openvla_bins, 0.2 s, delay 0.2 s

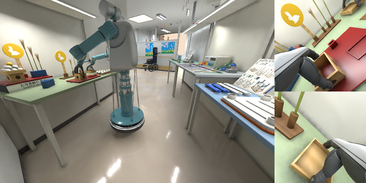R -758 -331 1613, 1 93 36, -94 -11 33, 96, tips 15 -24 116, 21 117 118, 4 116 121. L -647 -197 1127, 2 93 37, 94 11 -33, 83, tips 15 2 125, 21 -96 126, 4 -96 126. Base. Camera 1036, -1 -93 -37

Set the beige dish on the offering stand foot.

128 128 128 128 128 128 255 128 127 127 128 130 127 128 131 126 128 128 128 128 128 128 247 128 132 128 128 126 128 128 125 128 128 128 128
